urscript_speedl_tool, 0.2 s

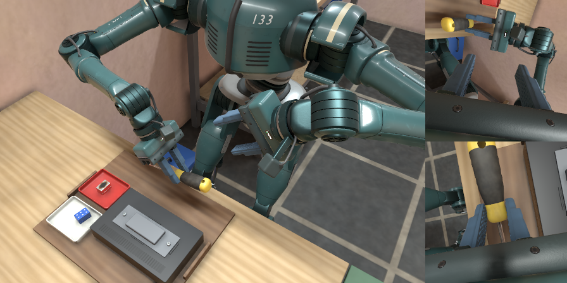R -79 655 524, 44 85 -29, -56 1 -83, 26. L 33 449 450, -65 62 43, -51 -78 36, 56. Base. Camera 773, 0 72 69, 100 0 0

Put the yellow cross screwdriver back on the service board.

speedl(in_tool([-0.095, 0.008, 0.142, 0.00, -0.50, 0.01]), a=5) # right
rq_move(255) # right
speedl(in_tool([0.000, 0.000, 0.000, 0.00, 0.00, 0.00]), a=5) # left
rq_move(126) # left
set_base([0.000, 0.000, 0.00])
